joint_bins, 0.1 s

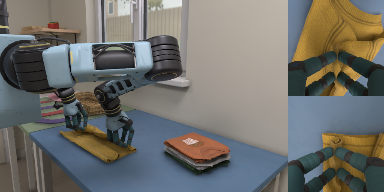R joints 98 40 -119 127 -120 68 97, 407 -114 33, 32 0 -95, -95 2 -32, 0, tips 18 -10 129, 19 6 128, -19 8 129, -19 -8 129. L joints 94 46 -115 138 -124 75 124, 359 124 44, 31 0 -95, 86 42 28, 0, tips 18 10 129, 19 -6 128, -19 -8 129, -19 8 129. Torso joints 638. Base. Camera -124 -758 392, 69 69 -21, 71 -70 1

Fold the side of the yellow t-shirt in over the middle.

127 128 127 129 125 128 131 0 128 128 128 128 128 128 128 128 128 128 128 128 126 128 127 130 123 129 134 0 128 128 128 128 128 128 128 128 128 128 128 128 128 128 128 128
